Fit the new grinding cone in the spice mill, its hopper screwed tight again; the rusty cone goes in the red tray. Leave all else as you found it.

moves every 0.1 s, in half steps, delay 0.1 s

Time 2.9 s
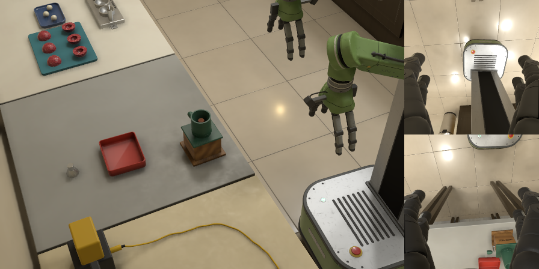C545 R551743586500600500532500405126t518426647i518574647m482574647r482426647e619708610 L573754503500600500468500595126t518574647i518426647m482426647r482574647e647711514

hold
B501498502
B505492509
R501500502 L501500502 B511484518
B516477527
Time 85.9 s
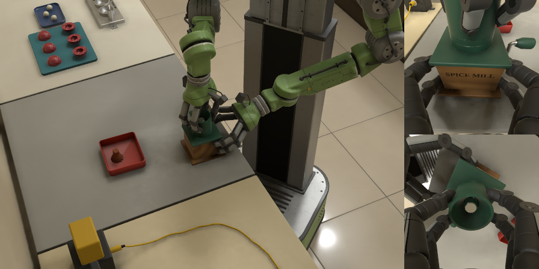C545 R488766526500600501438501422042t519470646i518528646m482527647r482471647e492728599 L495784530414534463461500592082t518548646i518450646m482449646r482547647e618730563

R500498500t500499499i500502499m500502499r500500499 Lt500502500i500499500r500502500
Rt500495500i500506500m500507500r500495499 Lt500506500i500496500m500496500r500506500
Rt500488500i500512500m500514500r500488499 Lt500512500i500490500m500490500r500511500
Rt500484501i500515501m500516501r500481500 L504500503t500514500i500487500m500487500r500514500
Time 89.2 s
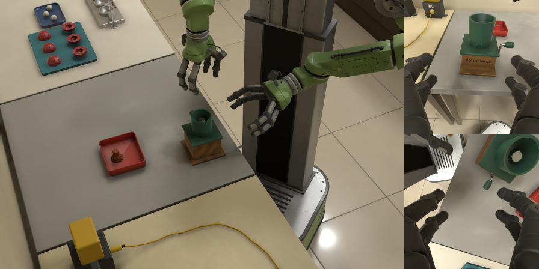C545 R488750552500600501439501421074t519454646i518545647m482546647r482454646e494713623 L518769534414534461459500591110t518563646i518437647m482437647r482563647e639714546

done
